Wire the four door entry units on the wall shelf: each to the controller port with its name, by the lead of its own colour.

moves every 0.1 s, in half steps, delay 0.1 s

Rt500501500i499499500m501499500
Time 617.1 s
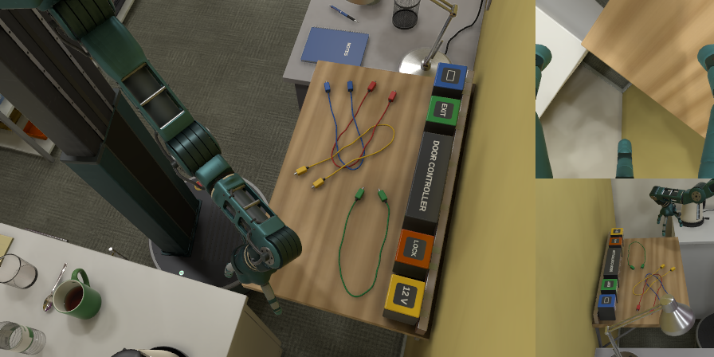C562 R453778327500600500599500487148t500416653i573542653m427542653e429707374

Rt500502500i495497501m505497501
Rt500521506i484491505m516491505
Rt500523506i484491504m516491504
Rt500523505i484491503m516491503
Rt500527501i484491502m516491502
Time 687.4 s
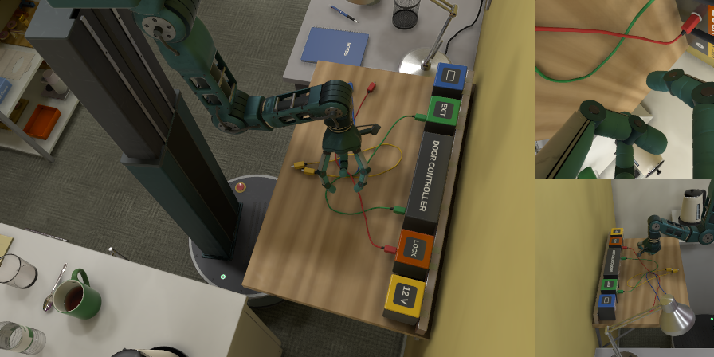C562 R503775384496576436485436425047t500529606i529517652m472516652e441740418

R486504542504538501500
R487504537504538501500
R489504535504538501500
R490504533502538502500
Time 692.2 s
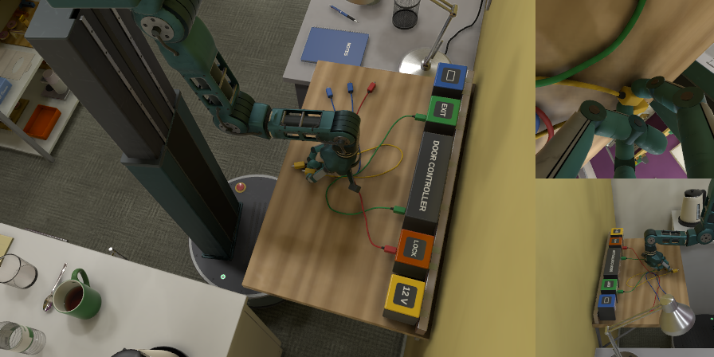C562 R484797403439579506421439505023t500529606i514508652m487507651e442740417

hold
hold
hold
R500484500502496498500
R502466500501488496500
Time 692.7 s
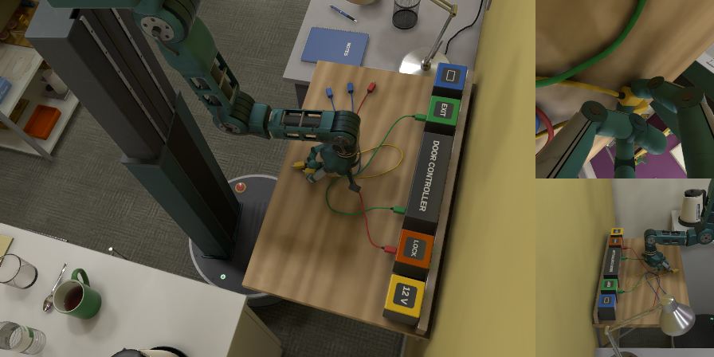C562 R484797403439579506421439505023t500529606i514508651m487507651e441740417

R504462501499476496500
R505466505498466498500
R505470505498462500500
R505472503498462500500
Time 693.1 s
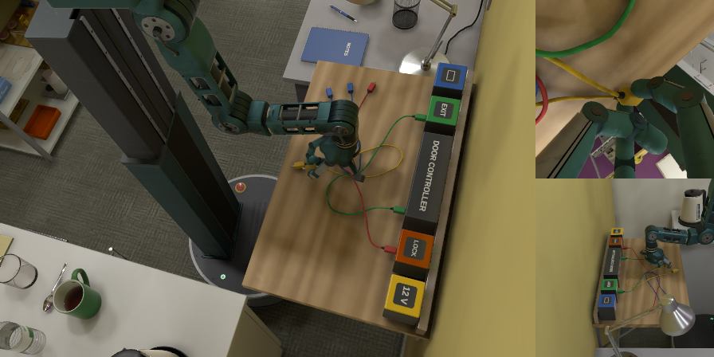C562 R485789403441580493420441490023t500529606i514508651m487507651e441740418

R508474500500462498500
R510476500500462498500
R512476500498462500500
R514474499498462500500
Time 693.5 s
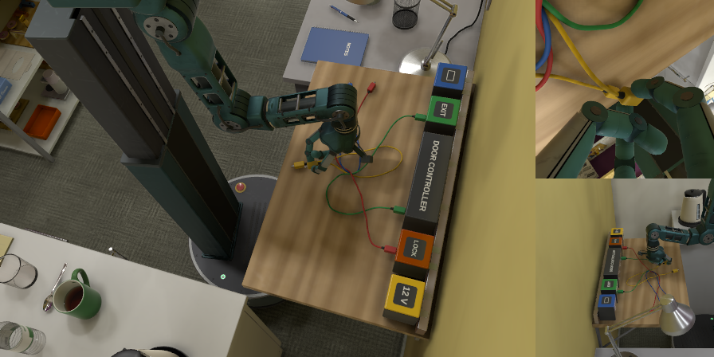C562 R487784402445581478424441471023t500529606i514508651m487507651e441740418

R518476498498462498500
R520478496498462498500
R523480493496462499500
R525482493496462501500
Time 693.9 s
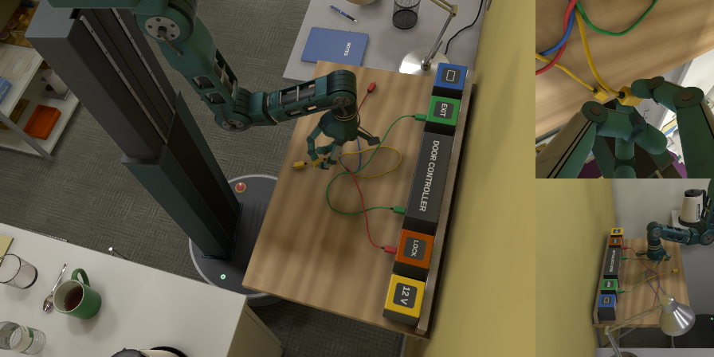C562 R491779401456581460437441450023t500529606i514508651m487507651e442740419

R527486493498462500500
R529490490498462500500
R531492490496462499500
R531492490496462499500
